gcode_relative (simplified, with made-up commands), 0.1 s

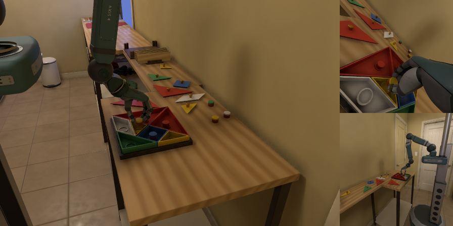R 426 67 70, 0 0 -100, 99 13 0, 21, tips 16 30 124, 21 66 125, 4 66 125. Base. Camera 266 -731 532, 29 83 -48, 94 -34 -1

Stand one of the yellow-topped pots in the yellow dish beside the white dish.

G91 G1 X-1.6 Y-1.4 Z-4.2 A0.0 B0.0 C0.0 S6.0
